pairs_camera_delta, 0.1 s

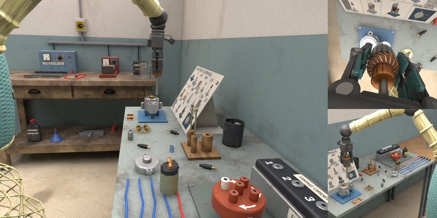R -33 -213 1114, -3 96 28, -3 28 -96, 53. Base. Camera 392, 3 -96 -29

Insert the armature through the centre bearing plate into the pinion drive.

position x=-21 y=-18 z=+32 rotation rx=+0.2 ry=+0.1 rz=-0.1 grip=-10 | base forward=+0 left=+0 turn_left=+0.0
